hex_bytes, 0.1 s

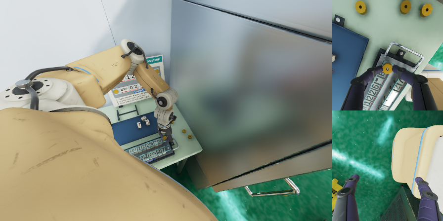R 210 924 -297, 0 100 0, -73 0 68, 126, tips 0 -74 146, 0 74 147. L -10 609 294, 0 100 0, 75 0 -66, 19, tips 0 18 145, 0 -17 146. Base. Head 43 50. Camera 1520, 0 77 64, 100 0 0

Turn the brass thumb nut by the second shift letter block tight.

8008008008008008000008008008008008008008008047FF800800800D2B8008218028007E2803800800800800800
